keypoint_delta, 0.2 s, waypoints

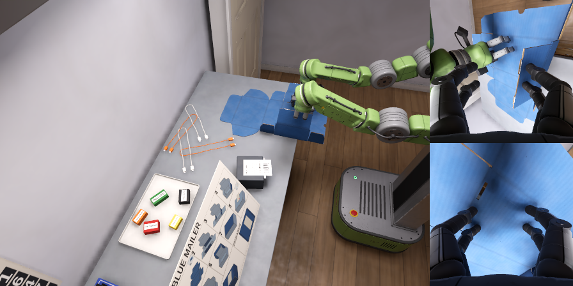R 342 1019 966, -1 100 0, 28 0 -96, 80, tips 19 -48 146, 18 48 147, -18 48 146, -18 -48 147. L 303 864 851, 16 79 59, -25 61 -75, 81, tips 19 49 147, 18 -48 147, -18 -48 147, -18 48 147. Base. Camera 1036, -7 79 61, 100 9 0

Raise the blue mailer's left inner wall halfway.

R503506500499499497495500505t500500500i500500501m500500500r500501501 L498469508499499498498508493t500498500i500500500m500500500r500501500 B500500500
